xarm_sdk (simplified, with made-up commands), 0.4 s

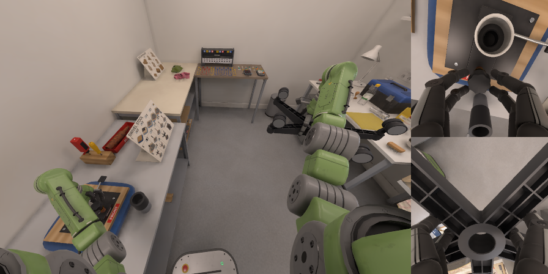R 583 -551 1091, 0 0 -100, 86 -51 0, 118, tips 17 -64 145, 18 70 144, -18 46 146, -18 -40 146. L 388 487 851, 0 0 -100, 100 8 0, 38, tips 18 27 147, 18 -27 147, -18 -27 147, -18 27 146. Base. Camera 117 -11 1544, 70 -7 -71, -10 -100 0
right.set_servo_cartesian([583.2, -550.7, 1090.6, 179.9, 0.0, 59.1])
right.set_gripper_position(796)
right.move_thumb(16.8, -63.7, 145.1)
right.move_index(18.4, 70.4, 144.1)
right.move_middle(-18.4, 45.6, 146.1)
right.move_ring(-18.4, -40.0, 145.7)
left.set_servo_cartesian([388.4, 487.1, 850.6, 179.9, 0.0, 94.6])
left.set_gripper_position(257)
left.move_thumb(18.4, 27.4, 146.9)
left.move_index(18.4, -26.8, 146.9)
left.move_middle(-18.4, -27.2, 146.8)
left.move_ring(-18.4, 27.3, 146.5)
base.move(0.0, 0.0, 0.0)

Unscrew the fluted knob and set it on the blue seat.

right.set_servo_cartesian([582.7, -550.1, 1095.4, 179.8, 0.8, 59.1])
right.set_gripper_position(695)
right.move_thumb(18.8, -8.9, 140.1)
right.move_index(11.4, -1.6, 137.6)
right.move_middle(-22.4, -29.3, 106.1)
right.move_ring(-21.4, 28.9, 108.2)
left.set_servo_cartesian([387.9, 487.7, 850.5, 179.9, 0.0, 94.8])
left.set_gripper_position(155)
left.move_thumb(18.4, 18.8, 146.9)
left.move_index(18.4, -18.6, 147.0)
left.move_middle(-18.4, -20.5, 146.8)
left.move_ring(-18.4, 20.5, 146.5)
base.move(0.2, -0.1, 0.0)
